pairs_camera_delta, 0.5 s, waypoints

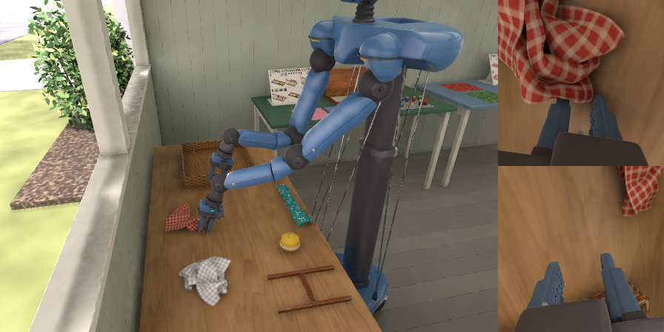R -156 62 1573, -35 86 37, -91 -22 -35, 41. L -190 261 1434, -34 86 37, 91 21 35, 24. Base. Camera 929, -2 -88 -48

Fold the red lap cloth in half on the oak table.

R: position x=-1 y=+0 z=+0 rotation rx=+0.1 ry=+0.2 rz=-0.4 | L: position x=-1 y=+3 z=+2 rotation rx=+0.2 ry=-0.1 rz=+0.4 grip=-9 | base forward=+0 left=+0 turn_left=+0.0
